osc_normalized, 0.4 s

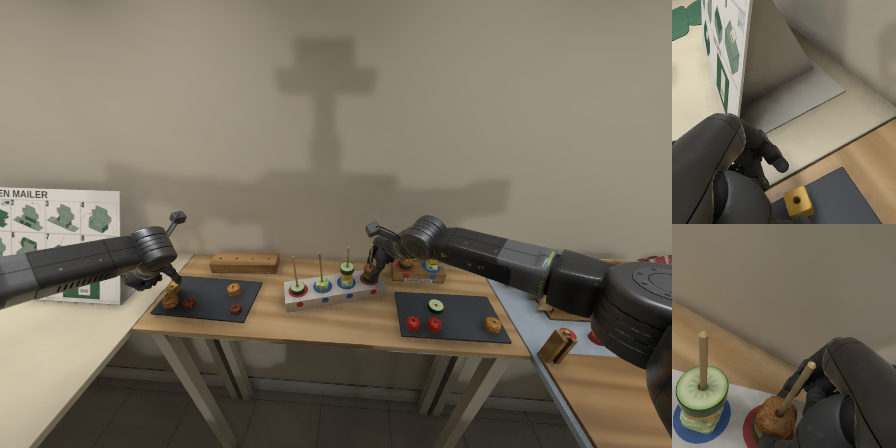R 620 6 70, -7 34 -94, 98 19 0, 18, tips 16 22 124, 15 66 125, 7 45 64, -10 42 58, -22 41 52. L 505 541 59, 34 -1 -94, -2 -100 0, 27, tips 15 -18 124, 15 -76 126, 6 -43 74, -10 -40 66, -21 -39 60. Base. Camera 89 17 548, 83 13 -54, 16 -99 0

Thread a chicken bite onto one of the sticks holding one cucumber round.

[0.001, -0.001, -0.003, 0.000, 0.000, 0.000, 0.94, -0.003, -0.009, 0.004, -0.005, 0.015, 0.006, 0.000, 0.000, 0.000, 0.000, 0.000, 0.000, 0.000, 0.000, 0.000, 0.007, 0.001, -0.079, 0.000, 0.000, 0.000, 0.52, 0.001, -0.018, 0.000, 0.000, 0.024, 0.000, 0.000, 0.000, 0.000, 0.000, 0.000, 0.000, 0.000, 0.000, 0.000, 0.000, 0.000, 0.000]
